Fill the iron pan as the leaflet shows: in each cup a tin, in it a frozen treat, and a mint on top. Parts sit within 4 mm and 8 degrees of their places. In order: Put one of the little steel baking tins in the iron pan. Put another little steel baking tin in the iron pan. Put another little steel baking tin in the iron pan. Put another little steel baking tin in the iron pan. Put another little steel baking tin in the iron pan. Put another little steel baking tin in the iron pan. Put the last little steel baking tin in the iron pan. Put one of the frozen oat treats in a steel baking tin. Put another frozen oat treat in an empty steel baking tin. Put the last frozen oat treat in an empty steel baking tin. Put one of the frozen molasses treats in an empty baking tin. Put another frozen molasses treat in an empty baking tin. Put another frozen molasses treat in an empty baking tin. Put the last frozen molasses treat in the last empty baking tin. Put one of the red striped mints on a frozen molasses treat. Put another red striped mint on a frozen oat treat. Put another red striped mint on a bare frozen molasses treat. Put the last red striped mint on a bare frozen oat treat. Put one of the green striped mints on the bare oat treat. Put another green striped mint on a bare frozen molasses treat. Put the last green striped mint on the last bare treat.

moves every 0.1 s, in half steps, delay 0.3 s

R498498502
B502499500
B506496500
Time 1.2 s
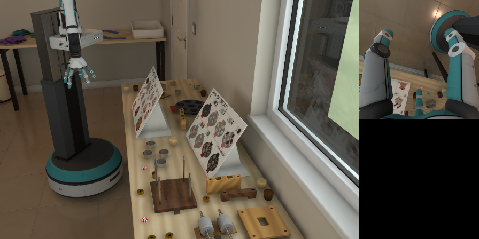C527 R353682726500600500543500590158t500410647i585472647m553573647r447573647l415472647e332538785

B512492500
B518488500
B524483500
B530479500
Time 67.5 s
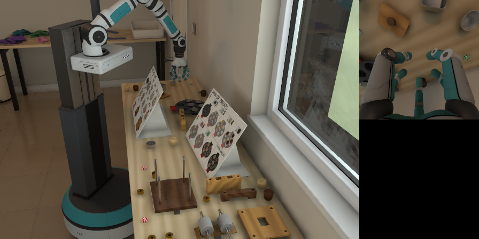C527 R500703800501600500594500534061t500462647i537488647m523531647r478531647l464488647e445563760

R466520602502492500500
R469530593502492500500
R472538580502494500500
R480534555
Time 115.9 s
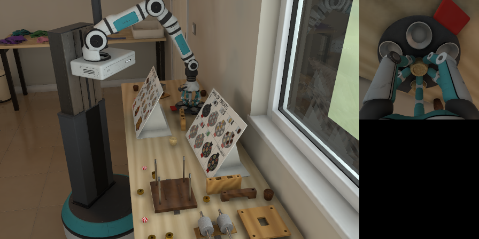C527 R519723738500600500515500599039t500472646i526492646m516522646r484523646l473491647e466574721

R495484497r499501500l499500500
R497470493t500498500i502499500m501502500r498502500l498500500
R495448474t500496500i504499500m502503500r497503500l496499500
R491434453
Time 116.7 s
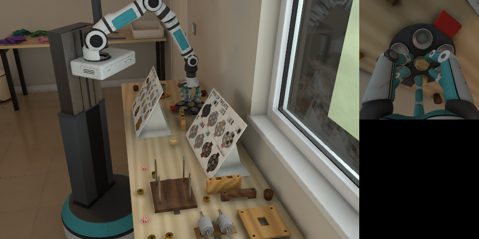C527 R518713733500600500515500599051t500466646i532490646m519527646r480527646l468490647e463565717

R487464397
R486466395498504500500
R488468394498504500500
R490470394498504502500
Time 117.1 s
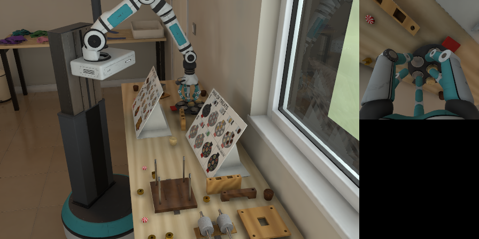C527 R515703713501600501517499599052t500466646i533490646m520527646r480528646l467489647e458555705

R492472394498504500500
R492476394500504500500
R490482392500504500500
R487490390498506500500
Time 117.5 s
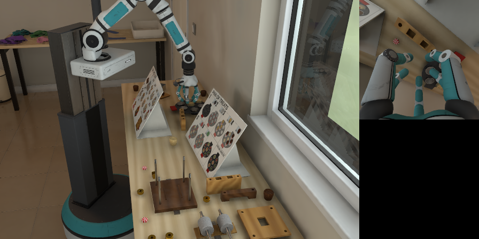C527 R513696690500600501520499598052t500466646i533490646m520527646r480528646l467489647e454550693

R484498391
R476506395498504500500
R467516398500504500500
R459526404500504500500
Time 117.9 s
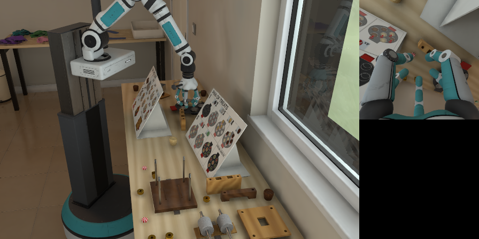C527 R512693667500600501523499597052t500466646i533490646m520527646r480528646l467489647e451549682

R453538411498504500500
R448548420498504498500
R447558435
R452560450500502500500
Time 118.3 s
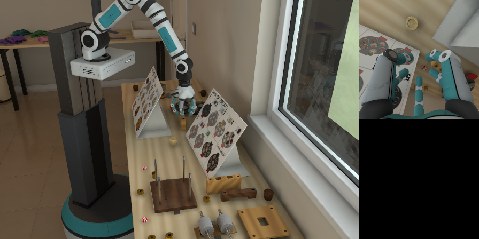C527 R506696646500600501526499597052t500466646i533490646m520527646r480528646l467489647e450552670

R466548470
R479532484498502500500
R489514494
hold
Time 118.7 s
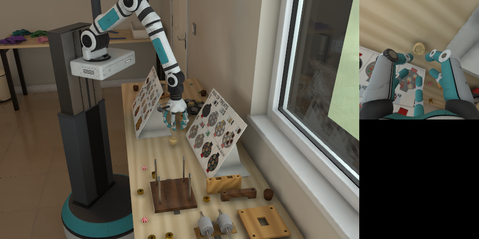C527 R496708631500600501528499596052t500466646i533490646m520527646r480528646l467489647e450559659

hold
hold
hold
hold
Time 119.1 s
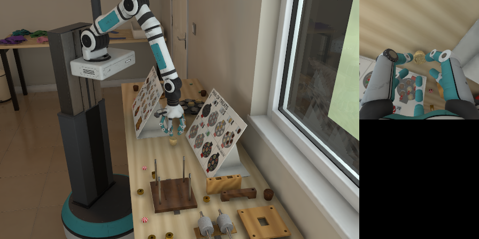C527 R493713629500600500529500596052t500466646i533490646m520527646r480528646l467489647e451561656

R500500500
hold
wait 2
R498508500t500502500i498500500m499499500r501499500l502501500
R496518501i496501499m498497499r503496499l505502499
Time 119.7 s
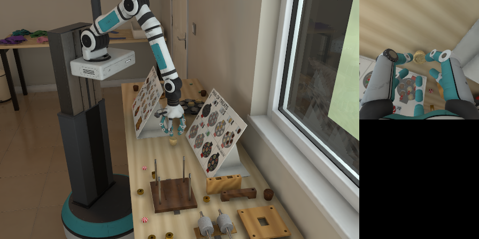C527 R493713629500600500529500596052t500466646i533490646m520527646r480528646l467489647e451561657

R496532501t500500501i500500501m500500501r501499500l501500500
R498540500t500501500i499500500m500499500r501499500l502500500
R498540500t500504498i495502498m497496498r503496498l506502498
R498532500t500501500i499500500m499500500r500501500l499500500
R498520500i501500501m500501501
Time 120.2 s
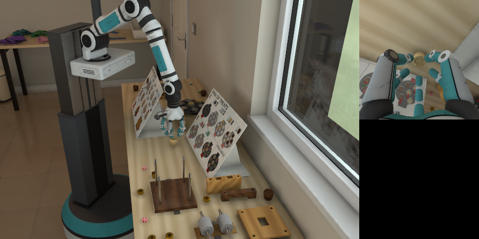C527 R493717629500600500529500596049t500467646i531490646m519526646r481526646l470490646e452564656

R498512500i501499501m501501501r499501501l499500501
R498504500t500503501i497501501m498497501r502497501l505501501
R498502500t500507500i493502500m496494500r504493500l509503500
Rt500510500i491503500m494492500r506492500l505501500
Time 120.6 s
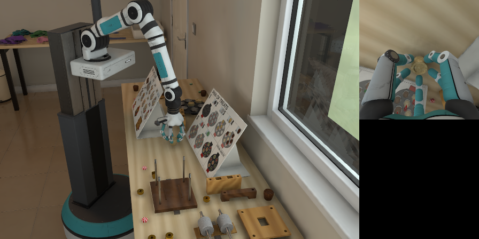C527 R493724629500600500529500596047t500468646i530490646m518525646r482525646l471491646e455570654

Rt500506500i495502500m497495500r503496500l505502500
Rt500501499i498501499m499498499r501499499l503501499
Rt500504497i493502496m496494496r504495496l508503496
R498498498t500506496i491503495m494492495r505493495l509503495
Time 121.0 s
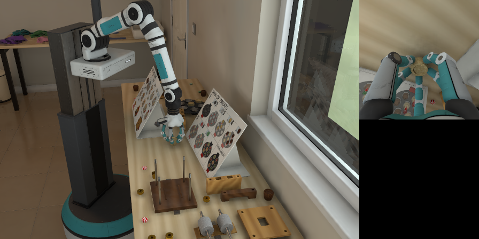C527 R493725629500600500529500596037t500474647i526491647m516522647r485521647l476492647e456571654

R498486500r505494497
R498470502t500503499i494502498m496495498r503496499l505502498
R506446511
R514426522r503496498
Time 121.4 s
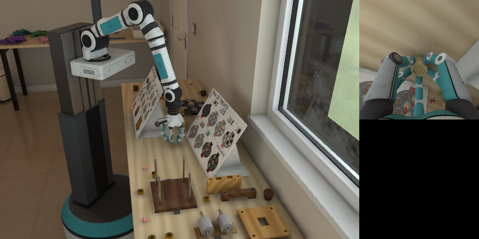C527 R493725629500600500529500596035t500475646i525492647m515521647r485520646l477493646e456571654

R528418540
R537422554
R543432567
R546440573t500505498i493503496m496493496r504495497l507502497
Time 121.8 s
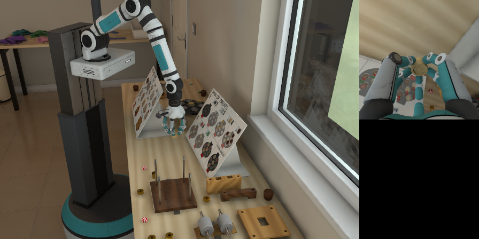C527 R496713632500600500529500596036t500474647i525491647m515522647r485520647l476492647e453563658

R546448581t500504498i494503497m496494497r503496498
R543456586m497495497l506501497
R536464593m496494497
R526470597
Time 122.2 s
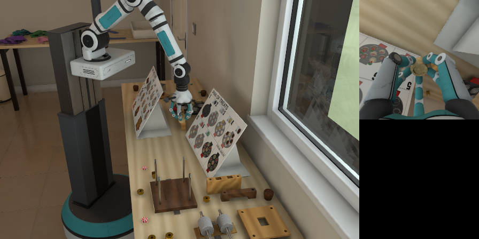C527 R505699647500600500529500596035t500474647i525492647m515521647r485520646l476492647e451554669

R513480601
R503488603t500505498i493503497m496493497r504495497l507502497
R493496603
R487502604i492503497l508503497
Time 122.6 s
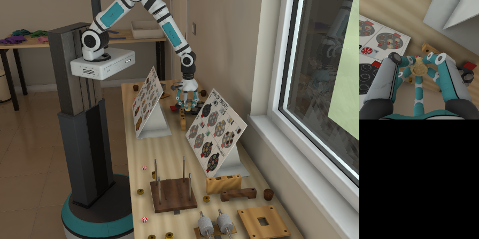C527 R513692668500600499529501596035t500474646i525492647m515521647r485520646l476492646e451549681

R483508605m495493496r505495497
R483510603
R480512601
R480516601
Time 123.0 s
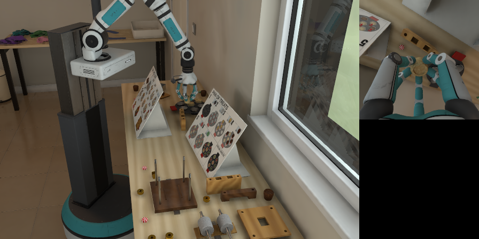C527 R511692690500600499529501596035t500474646i525492647m515521647r485520646l477492646e451547692

R480518601
R478520602m496493497r504495498l507502497
R478528600m495493497r504494497l508502497
R479536595m496493497r504495498l507502497
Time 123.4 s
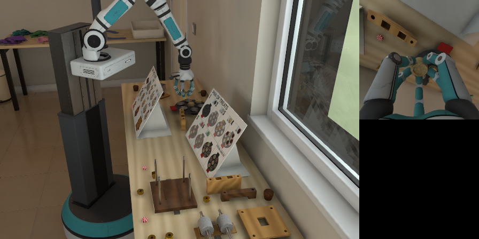C527 R508695712500600499529501596035t500474646i525492647m515521646r485520646l477492646e451548703

R481544583m495492496r504494497l508502497
R482548568
R488540545
R492526524
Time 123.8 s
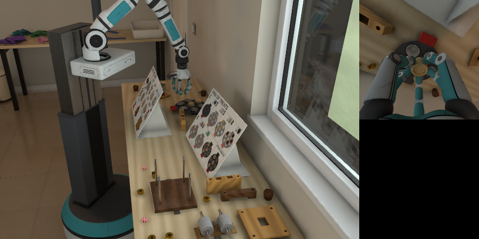C527 R504702733500600499529501596035t500474646i525492647m515521647r485520646l477492646e453552716

R494512509
hold
hold
hold
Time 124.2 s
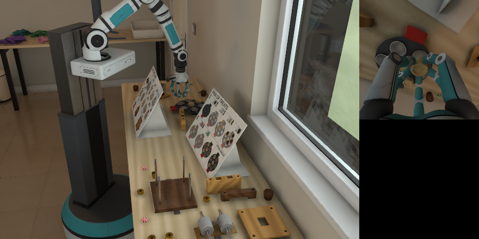C527 R502710742500600500529500596035t500474646i525492647m515521646r485520646l477492647e456558723

hold
R500506498
R500518498
R498532498
R498540498
R498540498
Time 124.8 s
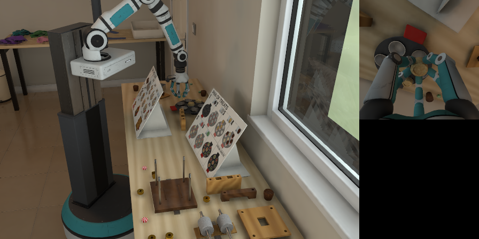C527 R502711742500600500529500596035t500474646i525492647m515521646r485520646l477492647e456559724

R498532498t500504499i494502498m497495498r504496498l506502498
R496520499t500501499i498501499m499498499r501499499l502501499
R496510499t500499500i501500500m500501500r499500500l499500500
R498504500r499500500
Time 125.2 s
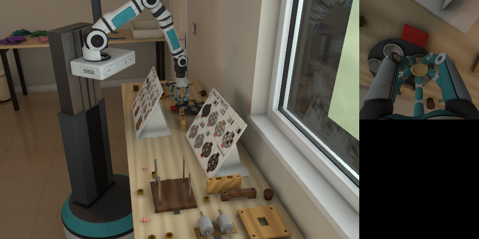C527 R502719742500600500529500596035t500474646i525492647m515521646r485520646l477492647e460565725

Rt500499500i501500500m500501500r499501500
R498500498t500499500m501501500l499500500
Rt500497500i503499500m502502500r499503500l497499500
Rm502502500r498503500l496499500
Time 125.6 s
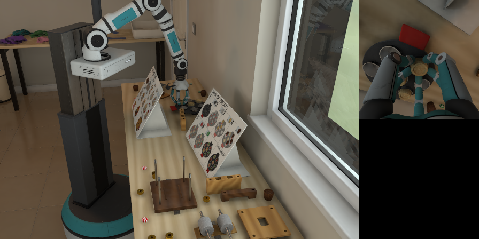C527 R502723742500600500529500596038t500473647i526491647m516522647r484521646l475492647e461568726

Ri503499500l496498500
Rt500498500r499502500l497499500
hold
R498490500
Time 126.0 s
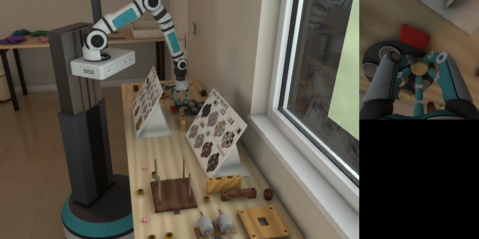C527 R502723742500600500529500596043t500470647i528491647m517524647r483523646l473491647e462568726

R496476503
R495456517t500497500i503499500m502503500r498503500l497499500
R491438538
R484434564500502500500
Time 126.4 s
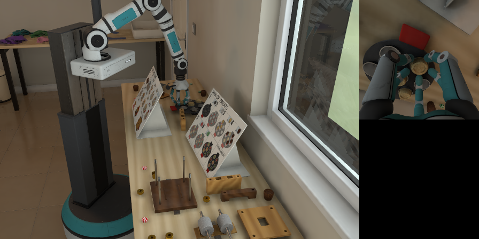C527 R502722742500600500529500596046t500468647i530490647m518525647r482525646l470490647e461568725

R477442586500504500500
R471454597500506500500
R462466601500506500500
R444476592500506500500
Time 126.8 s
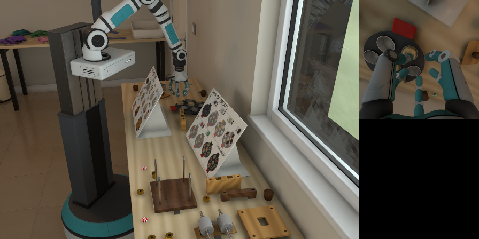C527 R500710752500600500530500596052t500466647i533489647m520528647r480527646l467489647e455560728

R423484576502506500500
R406490550502506500500
R394496522502508500500
R389504496500508502500
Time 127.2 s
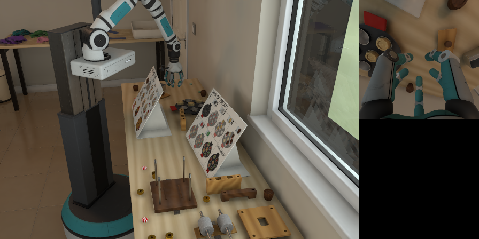C527 R491704773501600499534500594053t500466647i533489647m520528647r480528646l467489647e446556738

R390512476500506502500
R398522466500504502500
R410534464500504500500
R431536470500504500500
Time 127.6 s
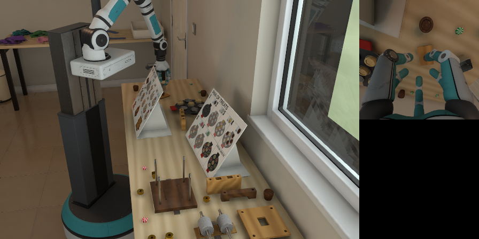C527 R468704777501600500539500592053t500466647i533489647m520528647r480528646l467489647e436551743

R456532480
R477520488
hold
hold
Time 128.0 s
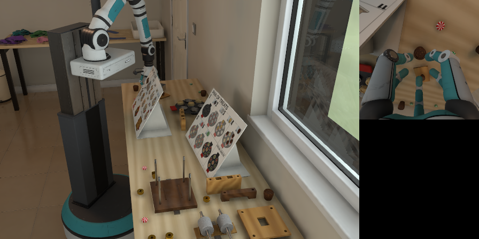C527 R451711770501600500542500591053t500466647i533489647m520528647r480528646l467489647e431550746

hold
R500500498
Rt500502500i498501499m499498499r501499500l502501499
R500508500t500503499i495502498m497496498r502497499l505502498
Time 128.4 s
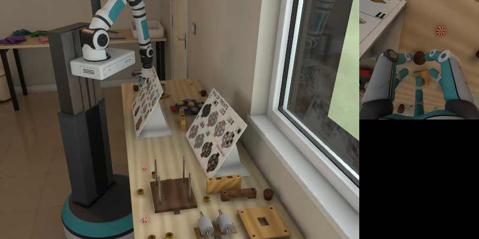C527 R450712769501600500542500591053t500466647i533489647m520528647r480528646l467489647e431552748

R500520500t500506498i491503497m495493497r504494498l509503497
R500534500t500501500i499500500m500500501r500499500l500500501
R502542502t500499501i502499501r499501501
R500540500
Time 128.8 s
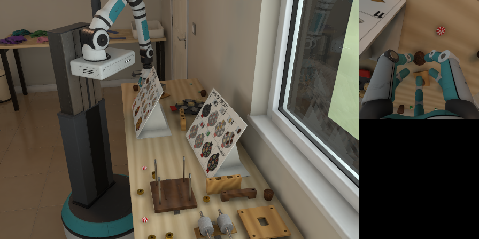C527 R450714769500600500542500591048t500468646i530490646m518525646r481526646l470490646e432552748

R500532498502500500500l498499500
R500520498
R500512498t500502500i499500500m499498500r501499500l503501500
R498506498t500505500i496502500m496495499r503496500l506502500
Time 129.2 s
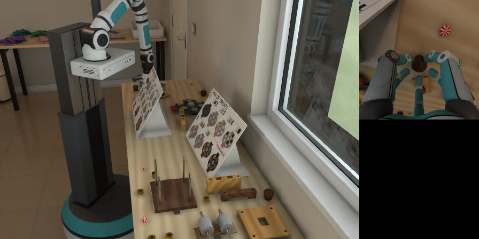C527 R450722770500600500542500591048t500468647i530490646m519526647r481526646l470490647e435559752

Rt500508500i493503500r505493500l509503500
Rt500505500i491503500m497495500l505502500
Rt500505500i496501500m498496500r503496500l505502500
Rt500502499i498500499m499498499r502498499l503501499
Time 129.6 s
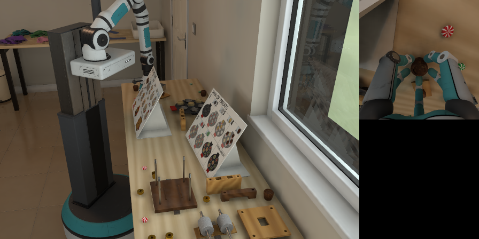C527 R450725770500600500542500591042t500471647i528491646m517523647r482524647l473491647e437562754

R500500498t500505497i494502496m496495496r505494496l508503496
Rl508502496
Ri494502497r504494497
hold
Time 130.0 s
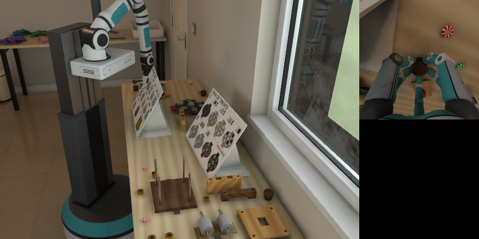C527 R450725770500600500542500591037t500474647i525492647m516522647r485521647l476492647e437562754

Rm496495498
hold
Rt500505498r504494497
Ri493503497m495494497
hold
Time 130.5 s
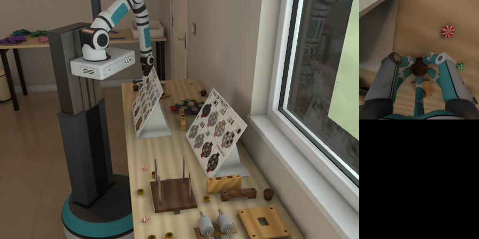C527 R450725770500600500542500591036t500475646i525492646m516521646r485521646l476492647e437563754

R500492498l508502496
R502480498
R509458502
R522436508
R542424517
R564428525
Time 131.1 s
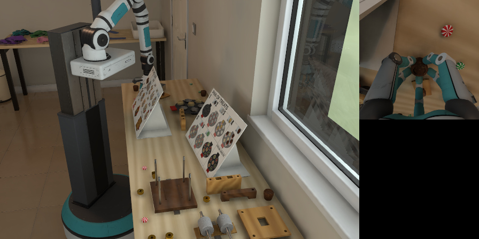C527 R450723770501600500542500591035t500475646i525492646m515521646r485521646l476492646e436561753

R583440529
R593454527
R599464518
R603472505
